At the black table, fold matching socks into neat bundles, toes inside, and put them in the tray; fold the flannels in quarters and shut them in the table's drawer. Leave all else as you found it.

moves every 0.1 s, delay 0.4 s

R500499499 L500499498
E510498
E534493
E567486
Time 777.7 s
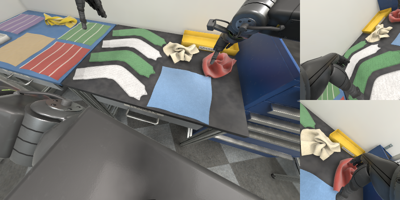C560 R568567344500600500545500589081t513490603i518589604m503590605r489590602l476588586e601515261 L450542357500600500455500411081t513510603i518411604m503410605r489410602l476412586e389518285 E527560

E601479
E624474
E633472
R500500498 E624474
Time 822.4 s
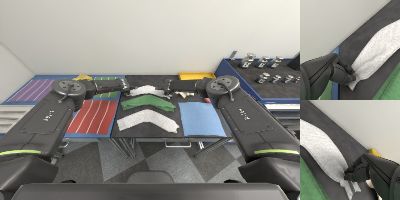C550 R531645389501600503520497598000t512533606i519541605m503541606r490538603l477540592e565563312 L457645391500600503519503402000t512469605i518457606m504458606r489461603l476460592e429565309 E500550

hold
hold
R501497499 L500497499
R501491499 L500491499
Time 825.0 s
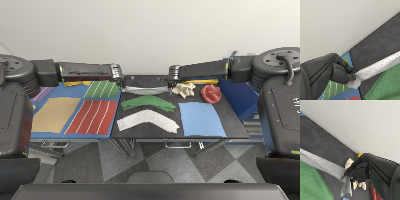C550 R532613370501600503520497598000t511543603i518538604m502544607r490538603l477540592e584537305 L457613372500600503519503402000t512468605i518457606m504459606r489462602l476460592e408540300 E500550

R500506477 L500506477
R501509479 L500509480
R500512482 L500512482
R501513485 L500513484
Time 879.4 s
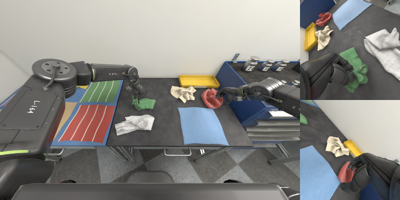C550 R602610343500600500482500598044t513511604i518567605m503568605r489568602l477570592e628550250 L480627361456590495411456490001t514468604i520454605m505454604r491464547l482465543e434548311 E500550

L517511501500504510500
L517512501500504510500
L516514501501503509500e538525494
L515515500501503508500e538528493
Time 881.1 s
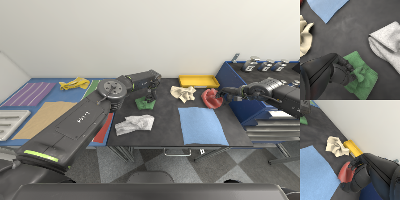C550 R601610343500600500482500598044t513511604i518567605m503568605r489568602l477570592e628551250 L493637363433574499426433499001t514468604i520454605m505455604r491464547l482465543e465565309 E500550

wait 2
L502500498500500498500
L505502498500500496500
L508503498500500494500
L508504498500500494500
hold
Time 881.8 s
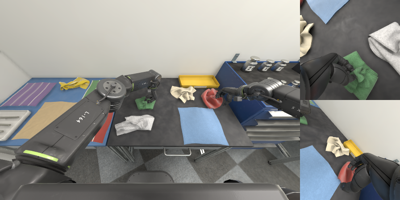C550 R601610343500600500482500598044t513511604i518567605m503568605r489568602l477570592e628551250 L493637363433574499426433500001t514468604i520454605m505455604r491464547l482465543e465565309 E500550

hold
hold
hold
L499499499
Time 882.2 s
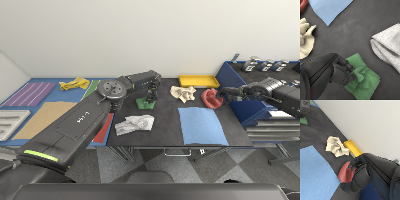C550 R601610343500600500482500598044t513511604i518567605m503568605r489568602l477570592e628551250 L496639363438578499422438500001t514468604i520454605m505455604r491464547l482465543e465566309 E500550

hold
hold
L499499498501500497500e492504502
L499499498501500495500t500491497i499504498m500502499r500500501l500501501e486504502
L499498498500500493500t500502499i500495499m500494500r500501503l501502502
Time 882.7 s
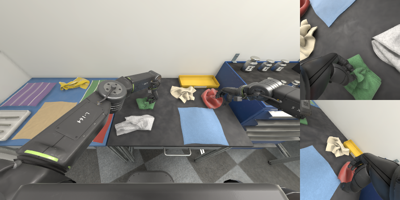C550 R601610343500600500482500598044t513511604i518567605m503568605r489568602l477570592e628551250 L497639363438579499421438500001t514468604i520454605m505455604r491464547l482465543e465566308 E500550

L500498498500500492500t499510501i500489500m500488501r500501507l501502506
L501498498500500492500t499513501i500488500m500488501r500501504l500501504
L502499498500500492500t499511501e487505500
L502498499500500492500r500500502l500500501
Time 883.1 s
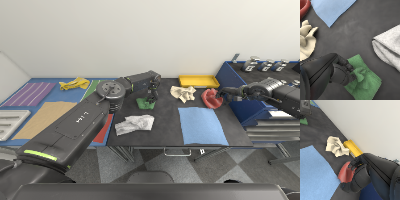C550 R601610343500600500482500598044t513511604i518567605m503568605r489568602l477570592e628551250 L497639363440580500420440499002t513468604i520454605m505454604r491464548l482465543e461567309 E500550

L503499499500500491500t500502500l501501502
L503499499500500489500
L504500498500500487500r500500501l500500501
L506500498500500485500
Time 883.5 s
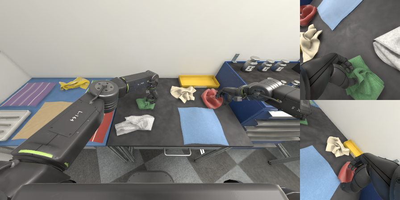C550 R601611343500600500482500598044t513511604i518567605m503568605r489568602l477570592e628551250 L498639363449586499414449499026t512480604i520441605m505441605r491466553l482467548e457567310 E500550

L507500498500500484500r500501501
L508501499500500483500
L509501499500500483500
L510501499500500485500t500499500
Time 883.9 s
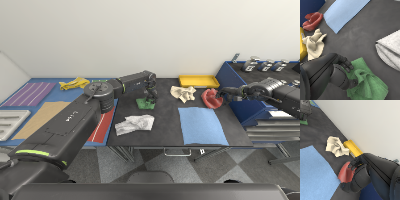C550 R601610343500600500482500598044t513511604i518567605m503568605r489568602l477570592e628551250 L500639363458591499409458499027t512481604i520441605m505441605r491466555l482467550e452569310 E500550

L510501499500500488500
L510500499501500489500
L510500498501500490500
L511500498501500490500
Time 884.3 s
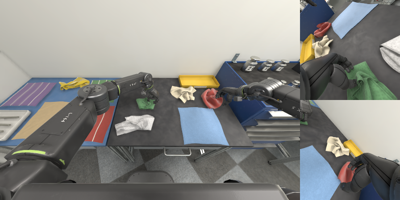C550 R601610343500600500482500598044t513511604i518567605m503568605r489568602l477570592e628551250 L504640363478597499403478500027t512481605i520441605m505441605r491467556l482467550e447572309 E500550

L511500498500500491500
L512500499500500491500
L511500499500500491500
L508499499
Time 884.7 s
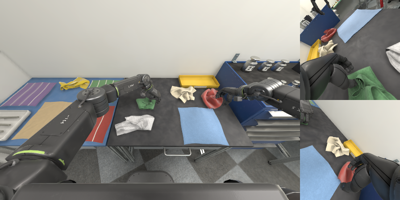C550 R601610343500600500482500598044t513511604i518567605m503568605r489568602l477570592e628551250 L508640363489599500401489500026t512480604i520441605m505441605r491467556l482467550e446574308 E500550

hold
hold
hold
hold
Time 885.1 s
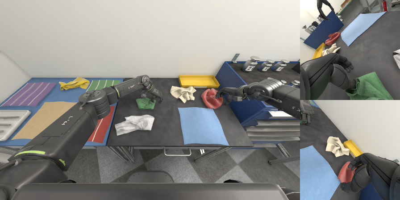C550 R601610343500600500482500598044t513511604i518567605m503568605r489568602l477570592e628551250 L512640363498600500400498500026t512480604i520441605m505441605r491467556l482467550e448577308 E500550

L501488496500499499500
L503478492500498499500
L503469488500497500500
L502467484500497500500
L496471481500496500500
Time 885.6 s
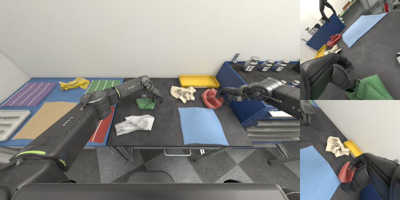C550 R601610343500600500482500598044t513511604i518567605m503568605r489568602l477570592e628551250 L513640363500600500400500499026t512480604i520441605m505441605r491467556l482467550e447577308 E500550

L490476478500494500500
L480482475499493500500
L471485473499493499500
L462488471499494499500
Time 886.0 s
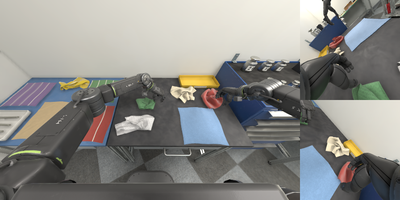C550 R601610343500600500482500598044t513511604i518567605m503568605r489568602l477570592e628551250 L514630359500600501400500496026t512480604i520441605m505441605r491467556l482467550e439572309 E500550

L456491471499494499500
L455494473499495500500
L458497476499495500500
L471498484
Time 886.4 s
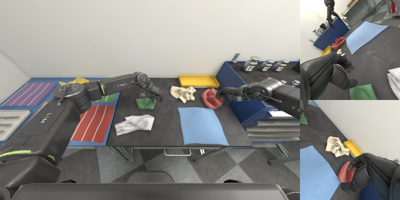C550 R601610343500600500482500598044t513511604i518567605m503568605r489568602l477570592e628551250 L508625352500600501401500489026t512480604i520441605m505441605r491467556l482467550e424567307 E500550

L484499491
hold
hold
hold
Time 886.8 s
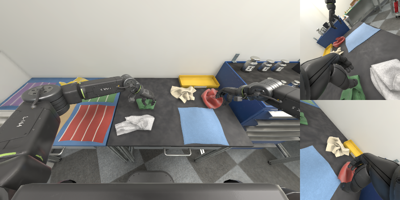C550 R602610343500600500482500598044t513511604i518567605m503568605r489568602l477570592e628551250 L495623344500600501402500483026t512480604i520441605m505441605r491467556l482467550e409565301 E500550

hold
hold
hold
L499500500
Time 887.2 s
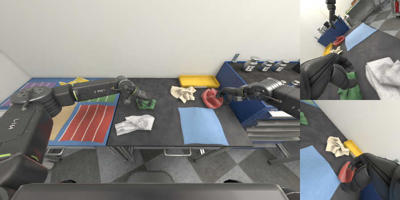C550 R602610343500600500482500598044t513511604i518567605m503568605r489568602l477570592e628551250 L492623343500600500402500482026t512480604i520441605m505441605r491467556l482467550e408565300 E500550

hold
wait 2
L490500496
L480501493
L470504491
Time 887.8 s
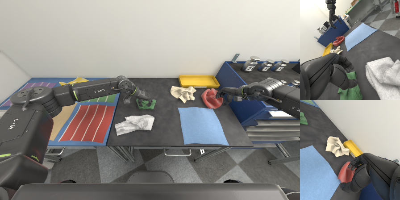C550 R602610343500600500482500598044t513511604i518567605m503568605r489568602l477570592e628551250 L492623343500600500402500482026t512480604i520441605m505441605r491467556l482467550e408565300 E500550

L465507489500501500500
L463512488
L463515488500501500500
L465518489500501500500
L468521490
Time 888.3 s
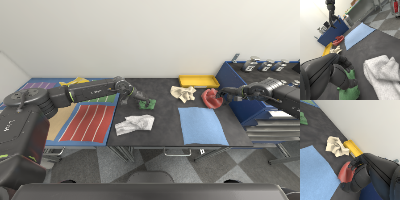C550 R602610343500600500482500598044t513511604i518567605m503568605r489568602l477570592e628551250 L486624341500600500402500482026t512480604i520441605m505441605r491467556l482467550e402565296 E500550

L472523491
L477526492
L482526494
L486525495
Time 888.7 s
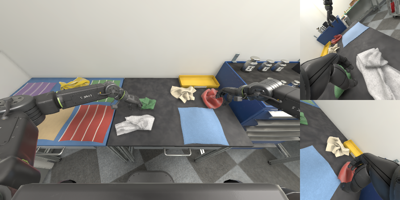C550 R602610343500600500482500598044t513511604i518567605m503568605r489568602l477570592e628551250 L475629338501600500401501483026t512480604i520441605m505441605r491467556l482467550e395567289 E500550

L491517497
hold
hold
hold
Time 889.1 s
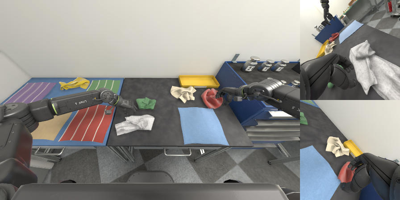C550 R602610343500600500482500598044t513511604i518567605m503568605r489568602l477570592e629551250 L467638336500600500401500483026t512480604i520441605m505441605r491467556l482467550e393571286 E500550

hold
hold
hold
hold
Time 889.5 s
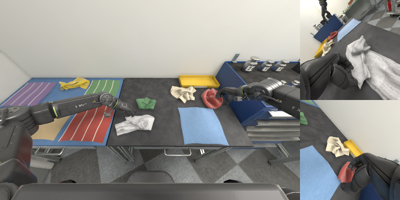C550 R602610343500600500482500598044t513511604i518567605m503568605r489568602l477570592e628551250 L466641335500600500401500483026t512480604i520441605m505441605r491467556l482467550e393571285 E500550

L500499499
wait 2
L501503498
L501506498
L502510497
L502511498
L502511497
L502510498
L501507498
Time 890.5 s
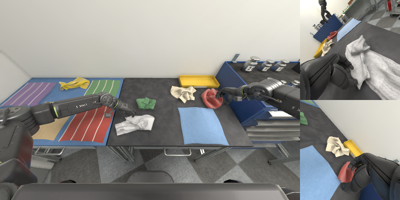C550 R602610343500600500482500598044t513511604i518567605m503568605r489568602l477570592e628551250 L466642335500600500401500483026t512480604i520441605m505441605r491467556l482467550e393572285 E500550

hold
Li500499501
hold
hold
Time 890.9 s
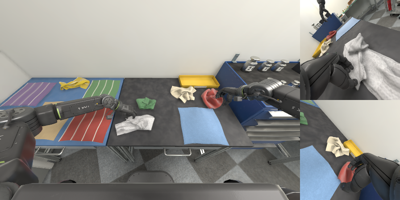C550 R602610343500600500482500598044t513511604i518567605m503568605r489568602l477570592e628551250 L467645335501600500401501483026t512480604i520442604m505441605r491467556l482467550e394574286 E500550

Li500498501m501500500
Lt500495500i500503501m500505500
L500503499
L501504499t500495500i500504500m500505500
L501504499t500495500i500505500m500505500
L501504499t500495500i500505500m500505500
L501504499t500495500m500505500
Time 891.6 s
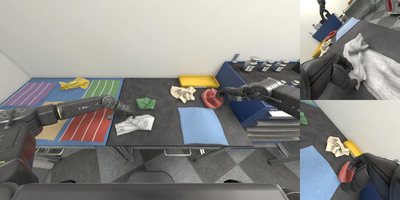C550 R602610343500600500482500598044t513511604i518567605m503568605r489568602l477570592e628551250 L468645335501600500401501483020t512477605i520444605m505445605r491467556l482467550e394574286 E500550

L501504499t500495500i500505500m500505500
L501504499t500495500i500504500m500505500
L501504499t500495500i500504500m500506500
L501504499t500494500i500504501m500506500
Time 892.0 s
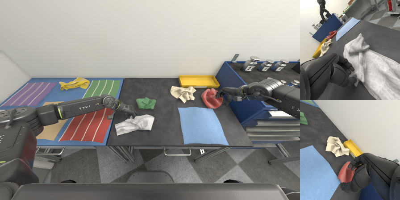C550 R602610343500600500482500598044t513511604i518567605m503568605r489568602l477570592e628551250 L469645335501600500401501483009t513472605i520450605m505450605r491467556l482467550e394574287 E500550

L501504499t500493499i500504500m500506499
L501504499t500493499i500505499m500507499
Lt500493498m500503498
Lt501487496i499504499m499506497r500500499
